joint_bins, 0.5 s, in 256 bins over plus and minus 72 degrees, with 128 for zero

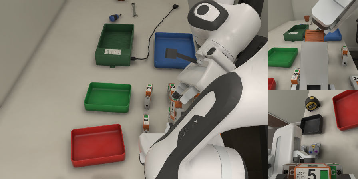R joints -10 41 65 115 -126 23 -40, 455 187 227, 50 64 -58, 32 -76 -56, 60. L joints -10 8 -2 156 97 84 12, 452 241 168, 34 -94 -8, -94 -33 -7, 18. Camera 426 741 717, 20 -73 -65, -96 -27 0

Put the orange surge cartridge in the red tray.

131 131 126 125 128 128 126 65 128 128 128 128 128 128 128 1
